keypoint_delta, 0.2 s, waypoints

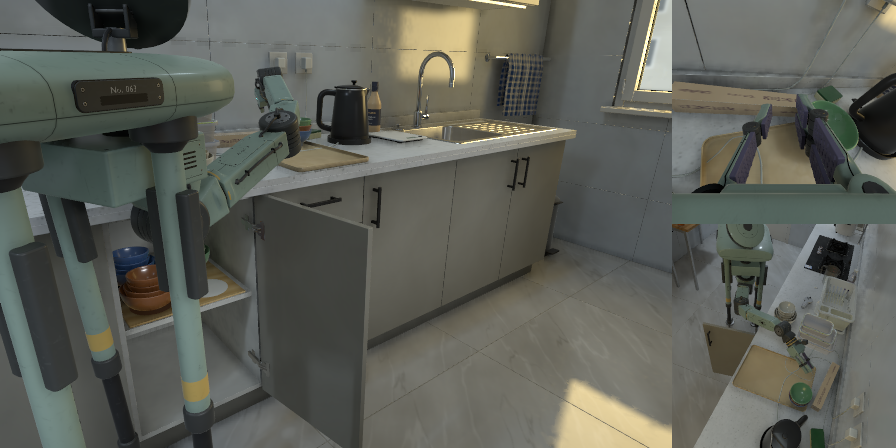R -239 165 1674, -17 42 89, 91 -28 30, 30. Base. Camera 1150, 1 34 94, 100 -2 0

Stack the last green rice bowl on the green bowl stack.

R502501501500502498499502499 B528485500
